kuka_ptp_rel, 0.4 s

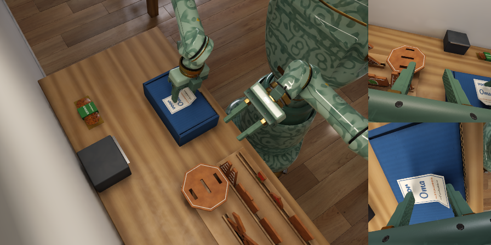R joints 112 24 -105 95 -115 92 -43, 539 -93 947, 14 -1 -99, -99 7 -14, 57. L joints 106 40 -97 135 62 -106 128, 529 115 1047, 89 -8 -46, -9 -100 -1, 50. Torso joints 270. Base. Camera 871 313 1793, -29 -34 -89, -80 59 3

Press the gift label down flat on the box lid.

R: PTP_REL {A1 -2.10, A2 -4.23, A3 -0.62, A4 -13.69, A5 9.68, A6 6.67, A7 -14.18}
R: GRIP(67.1)
L: PTP_REL {A1 0.01, A2 -0.01, A3 0.00, A4 0.04, A5 0.04, A6 -0.07, A7 0.05}
